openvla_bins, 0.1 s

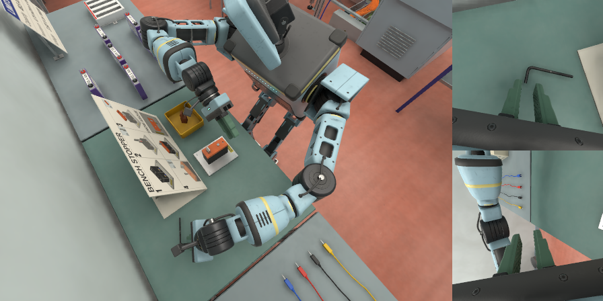R 21 -53 675, 53 83 16, -45 12 88, 20. L -117 305 695, -46 42 79, -12 -90 41, 20. Base. Camera 810, -1 -42 -91

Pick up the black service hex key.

128 128 128 128 128 128 46 124 131 133 127 128 129 45 128 128 128
